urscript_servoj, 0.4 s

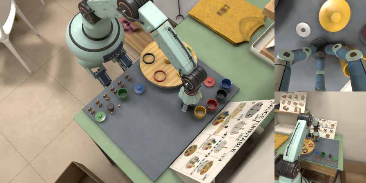R joints 1 36 80 0 54 10, 560 -5 41, 0 0 -100, 98 -18 0, 20, tips 0 -17 147, 16 9 147, -16 9 147. Torso joints 172. Base. Camera 797 -463 1171, -36 27 -89, 71 70 -7
servoj([0.0092, 0.6245, 1.3905, 0.0028, 0.9382, 0.1691])
rq_move(219)
set_thumb([0.000, -0.017, 0.147])
set_index([0.016, 0.009, 0.147])
set_middle([-0.016, 0.009, 0.147])
set_torso([0.172])
set_base([0.000, 0.000, 0.0000])

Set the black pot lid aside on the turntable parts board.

rq_move(255)
set_thumb([0.000, -0.007, 0.145])
set_index([0.006, 0.003, 0.144])
set_middle([-0.007, 0.004, 0.144])
